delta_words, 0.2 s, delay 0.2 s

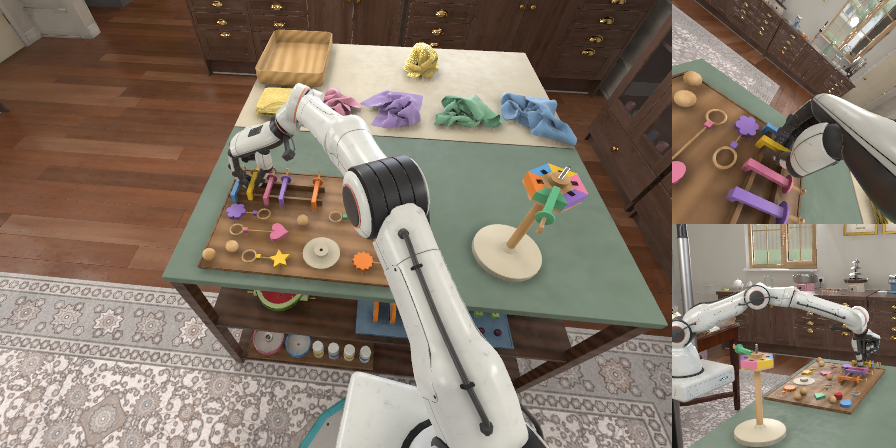R -239 674 682, -13 99 1, -99 -13 10, 6, tips 21 52 176, 34 78 178, 8 79 177, -14 58 81, -31 59 73. Base. Camera 1513, 0 79 61, 100 0 0

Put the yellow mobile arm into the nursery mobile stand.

R right 45 up 71 near 7 tipnear 1 cw 1 tipright 1 close 6t505535485i496482493m499484492r499503498l500500499 B500500500
